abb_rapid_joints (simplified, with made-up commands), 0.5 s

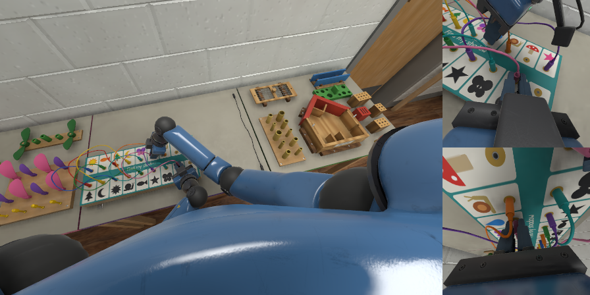R joints -40 28 75 24 -83 -51, 472 230 67, -1 51 -86, -100 -4 -1, 11. L joints -50 -22 118 -58 -78 76, 396 121 61, 80 34 -50, 38 -92 0, 11. Torso joints 603. Base. Camera 88 -15 769, 45 -9 -89, -20 -98 0
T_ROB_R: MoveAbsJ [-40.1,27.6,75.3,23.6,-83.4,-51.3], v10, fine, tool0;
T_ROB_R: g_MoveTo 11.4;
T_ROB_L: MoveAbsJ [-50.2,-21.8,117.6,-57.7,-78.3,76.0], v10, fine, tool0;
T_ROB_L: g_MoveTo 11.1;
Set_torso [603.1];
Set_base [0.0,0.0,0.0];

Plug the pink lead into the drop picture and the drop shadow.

T_ROB_R: MoveAbsJ [-40.5,28.2,72.5,22.4,-83.4,-51.1], v30, fine, tool0;
T_ROB_R: g_MoveTo 0.0;
T_ROB_L: MoveAbsJ [-48.9,-21.7,117.3,-56.0,-77.6,74.8], v20, fine, tool0;
T_ROB_L: g_MoveTo 0.0;
Set_torso [601.3];
